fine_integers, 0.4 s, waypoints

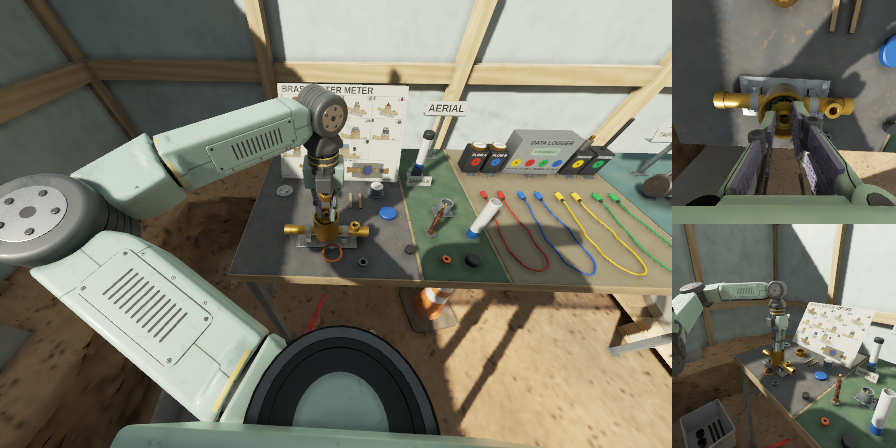R 627 47 108, 0 0 -100, 6 -100 0, 19. Camera 233 3 520, 65 3 -76, 4 -100 0
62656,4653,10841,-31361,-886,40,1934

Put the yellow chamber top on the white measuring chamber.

62643,4644,10856,-31384,-779,30,2349
